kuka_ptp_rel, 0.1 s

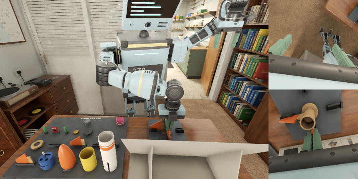R joints 101 10 -98 75 -89 82 -98, 509 -15 82, 1 0 -100, 29 96 0, 3. L joints 3 118 42 106 -53 109 -145, 317 392 420, 0 0 -100, 0 -100 0, 110. Torso joints 501. Base. Camera 910 -275 521, -87 20 -45, 23 97 -2

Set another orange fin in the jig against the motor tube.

R: PTP_REL {A1 -0.26, A2 -0.05, A3 -0.12, A4 -0.25, A5 -0.16, A6 -0.22, A7 -0.18}
R: GRIP(0.3)
